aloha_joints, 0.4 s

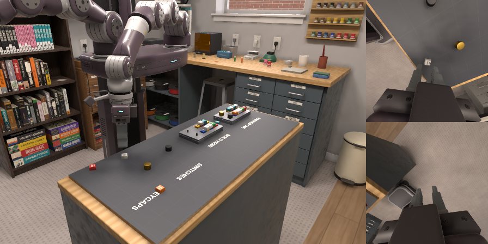R joints 75 61 14 58 0 47 -45, 201 -698 927, 0 0 -100, -51 -86 0, 27. L joints -65 73 7 46 0 48 117, 308 -336 910, 5 -9 -99, 78 -61 9, 27. Torso joints 803. Base. Camera 917 -755 1283, -60 69 -40, 75 66 1
[-1.129, 1.273, 0.130, 0.797, -0.008, 0.836, 2.041, 0.29, 1.303, 1.061, 0.247, 1.005, 0.006, 0.824, -0.777, 0.29, 0.803, 0.000, 0.000, 0.000]

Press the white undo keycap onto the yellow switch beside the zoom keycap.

[-1.133, 1.342, 0.095, 0.724, -0.007, 0.865, 2.043, 0.29, 1.310, 1.095, 0.226, 0.964, 0.001, 0.844, -0.754, 0.29, 0.803, 0.000, 0.000, 0.000]
